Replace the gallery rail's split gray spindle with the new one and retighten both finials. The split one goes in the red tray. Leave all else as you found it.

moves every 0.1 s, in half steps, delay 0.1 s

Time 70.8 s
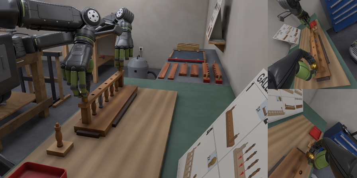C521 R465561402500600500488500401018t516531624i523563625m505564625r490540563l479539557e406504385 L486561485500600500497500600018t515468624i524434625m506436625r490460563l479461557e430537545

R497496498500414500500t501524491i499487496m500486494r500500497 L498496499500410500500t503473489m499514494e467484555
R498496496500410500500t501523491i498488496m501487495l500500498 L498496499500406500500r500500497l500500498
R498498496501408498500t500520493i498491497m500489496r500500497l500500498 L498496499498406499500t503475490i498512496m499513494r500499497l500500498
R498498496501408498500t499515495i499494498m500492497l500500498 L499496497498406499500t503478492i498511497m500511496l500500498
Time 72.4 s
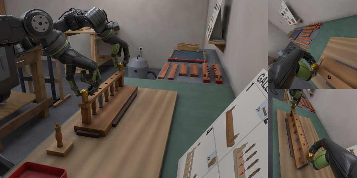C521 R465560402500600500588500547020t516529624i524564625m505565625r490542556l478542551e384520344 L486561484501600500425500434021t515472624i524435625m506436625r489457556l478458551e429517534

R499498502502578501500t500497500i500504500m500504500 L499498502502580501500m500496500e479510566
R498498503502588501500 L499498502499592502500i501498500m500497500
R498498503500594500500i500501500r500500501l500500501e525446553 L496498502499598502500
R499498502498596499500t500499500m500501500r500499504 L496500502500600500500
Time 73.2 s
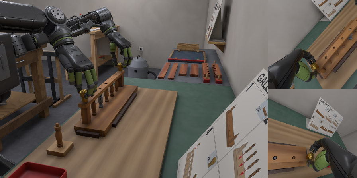C521 R465560402501600500568500427030t515524624i524569625m506570625r490540562l478540555e393504362 L486561485499600501420499560029t514476624i524431625m506431625r491459559l479460554e422528557

R497498501500592500500r500500502l501499504 L497498498498594499500r500500502l500500502e530550471
R497500501499590502500t500504500i500496500m500495500r500500502 L497498498500594500500t501495500i500504500m500504500r500501505l501501505
R497500501501586503500 L498502499500590500500l501501504
R497500498502574501500m500495500 L498498496500578500500m500504500
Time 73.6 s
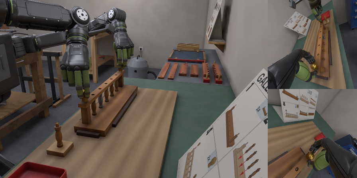C521 R465560402500600500505500400027t515525624i524568625m506568625r490540566l479539559e402502379 L486561485500600500479500598027t515474624i524432625m506432625r490460564l479461558e427537552

R497498498500548500500t500503500i500497500m500497500 L495498497500552500500i500501500m500501500
R496498500500522500500i499499500m500498499 L495496497500524500500t501483495i499509498m500507497r500500498l500499499
R496498500500498500500t502521494i498491498m499490496r500501498l500500498 L496496500500498500500t503467486i498516495m500515494r500500497l501500497
R497498498500472500500t504535484i498484494m499482491r500500497 L498496499501472498500t505461480i497519493m499518491
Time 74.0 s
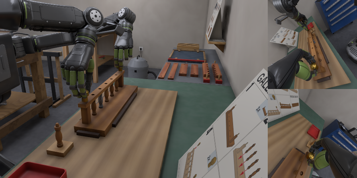C521 R465560402500600500475500403022t515528624i524565625m507566625r490540566l479539559e407506386 L486561484500600499510501599020t515470624i524435625m506435625r490460565l479461559e431537543

R497498498500444500500t504538482i498482493m499481491l501500497 L498496499501442498500t505464482i497517493m499517492r500500497l501500497
R497496498500424500500t503536483i498482493m499481491r500500497e467478453 L497496498500420500500t505465484i497519493m499518492r500500497l501500497
R498496496500412500500r500500497l501501497 L498496499500408500500t504468485i498519493m500517493
R498496496501406498500t502532485i497484494m499482492 L499496497500404500500t503471487i498517494m500515494r500500497l500500498
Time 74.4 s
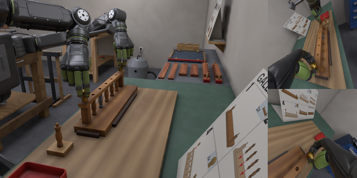C521 R465561402499600500521500402018t517531624i524563625m505564625r490540562l479539556e403503379 L486561485500600500464500593018t515468623i524435625m505436624r490460561l479461555e427538552

R498496496501404498500t501528489i497486496m501485494r500500497l500500498 L499496497498400499500t502475490i498514496m500512496l500500498e481470521
R498496496500406500500t499521493i498490497m501489496l500500498 L499496497498400499500t501481493i497511497m501508497r500499497
R499496497500404500500t497517495i499492498m501491497r500501497l500500498e456524424 L499496497500398500500t501484495i498509498m501507498l500499498
R499498497501400498500t496512496i499494498m500493497r500501497l500501498 L501496498500396500500t500487496i498507498m501505498
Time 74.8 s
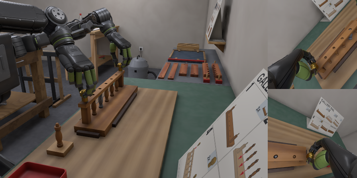C521 R465560402499600500580500440018t518530624i524564625m506564625r490540559l479540553e393504363 L486561484500600500410500543018t516469624i524435625m506436625r490460558l479461553e423532557

R499498497501402498500t496507498i499497499m501495498 L501496498500398500500t500489497i499506499m500504499r500499498
R499496497500404500500t496506498i499498499m501496498r500501498l500501499 L500496500500398500500t500489497i499505499l500499499
R499496497500408500500t496509497i499496499m500495498l500501499 L500496500500402500500t501487496r499499499e525468424
R499496497501414498500t498515495i499493498m500492497r499502499 L499496502500408500500t502485496i498505498r499498499l500499499
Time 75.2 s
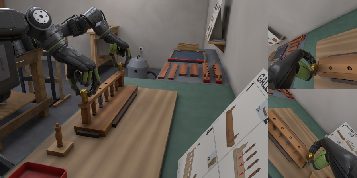C521 R465560402499600499599501510020t516529624i524564625m506564625r490541557l479541552e385513348 L486561484500600499405500469020t514471624i524436625m506436625r490459556l479459551e427526547

R498496499501432498500t500521493i498490497m499489496 L499496502500428500500t503486496m500504498e514474434
R500498500503458499500t501524492i498488496m500487495 L499498502502454501500l500499500e502470455
R500498500503478499500t501524491i498487496 L498496503501476503500t504484496i499506499m500505498
Ri498487496m500487495 Lt504480494i499508498m500507497
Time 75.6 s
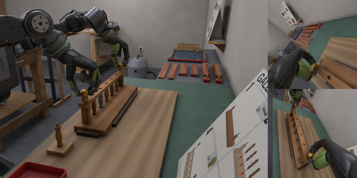C521 R465560402500600500586500551019t515530624i524564625m506564625r490543556l478541551e384520344 L486561484501600500429501430020t514471624i523436625m506436625r490457556l478458551e430519534

Rt500523492i498488496 Lt504478492i499510497m500508496
Rt500521493i497489497m499488495 Lt503479493i499509497m500508497
Rt500518494i498491497m499490496 Lt503482494i499508497m500506497
R497498501500506500500t500509498i499495499m500495498 L498496503500506500500t501491498i499504499m500503499
R497496501500516500500t501500500i501500500m501500500 L498496503500516500500t500501500i499500500m500499500
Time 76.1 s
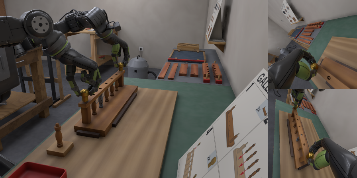C521 R465560402500600500585500553019t515530624i524564625m506564625r490543556l478541551e384521343 L486561484500600500430500429019t515470624i524436625m506436624r490457556l478458551e430519533

R497496501499538502500t500498500i500502500m501502500 L498496503499536502500t500502500i500497500m500497500e489498531
R499498502499564502500t500496500i500504500m500504500 L499496502501564503500t499504500i500495500m500495500
R498498503500582500500i500504500m500504500e506448531 L498498503502584501500
R497496505500592500500 L498500503500592500500m500498500
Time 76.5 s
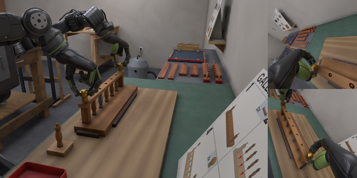C521 R465560401499600500597501526024t515527624i525566625m507566626r490543556l478541551e384517345 L486560484500600500413500451025t515474624i524433625m506434624r490457556l478458551e427519540

R500496504498598499500t500498500i500501500m500502500r500499502l500499501 L496500502499598502500
R501500503500602500500i499501500r501497504l500499503 L496500502501600503500t500501500r500501502l500501501e478534559
R499500502500602500500r500498506l501497504 L497500501500602500500m500499501r501503503l501502505
R497498501499600502500r500499504l501499505 L498498499500600500500t501501500r500501505l500501503
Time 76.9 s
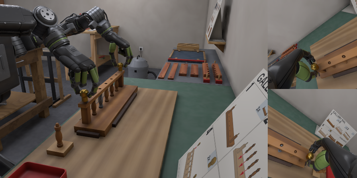C521 R465560402500600500589500455030t515525624i525569625m507570626r490541558l478541552e389506357 L486560484500600501402499521029t514475624i524430625m506432625r490457556l478458551e423525554

R497498501499598502500e549482588 L499500502500598500500r500501503l501501506
R497500501499598502500r500500502l500500503 L497500501499598502500r500499505l501501504
R497500501502598501500t500504500i500495500m500494499r500500504l500500503 L498498499499596502500t500495500i500504500m500505500r500501506l501501505e529538466
R497500501502592501500 L499498497498592499500i500505500
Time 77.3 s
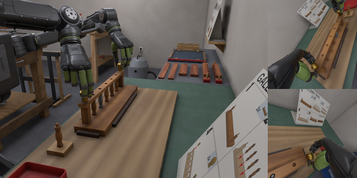C521 R465560401500600500534499406030t515524624i524570625m507570626r490540562l479539557e399502374 L486561485500600501443499582031t515476624i524430625m506431625r490459561l478460557e424533556

R498500499499584502500i500495500m500494500 L498500496500584500500t500495500m500505500l500500501
R496500500499562502500t500499500i500499500m499500500 L495498497500562500500t500497499i499502499m500502499
R496500500500534500500t502516496i499493498m499493497r500500499l501500499 L494498499500536500500t501485496i499507498m500507497r500500498l500500498
R496498500501506498500t504533487i498484494m499484492r500500497l501500497 L496496500501508498500t503473489i498512496m500512494r500500497l501500497
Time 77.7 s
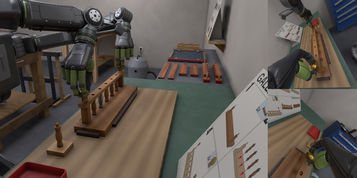C521 R465560402500600499474499404023t515527624i524565625m507566626r490540566l478539559e407506387 L486561484500600499500501600022t515472625i524434625m506435626r490460566l479461560e430537545

R496498500500484500500t504531488i498485495 L496496500501484498500t502475491m500511495
R497496498500454500500i498485495m499485494r500500497 L496496500500454500500t502478492r500500497l501499497
R497496498500428500500t502526490i497486495m499486495r500500497l501500498e470476460 L497496498500430500500t503478491i498512496r500500497e474492550
R497496498500414500500t501523492i497488496m500488496l501500498 L498494499500414500500t503476491i498513496m499512495l500500498
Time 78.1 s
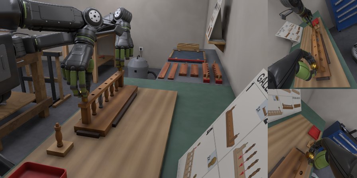C521 R465560402500600499485499401018t516530624i525563625m506564624r490540563l479539557e406505384 L486561485500600500489500599018t515469624i524435625m506436625r490460563l479461557e429538548

R498496496500406500500t500520493i497490497m501490496r500500497l500500498 L498494499500406500500t503475490r500500497l500500498
R498496496500402500500t499519493i498491497r500501497l500500498 L498496499498402499500
R498496496500402500500t499518494m500492496l500500498 L499494497499402497500t503476490m500511495r500499497l500499498
R499496497501400498500t498514496i499493498m500493498r500501497l500501498e452518418 L499494497500400500500t502477491i498512496l500499498e499462486
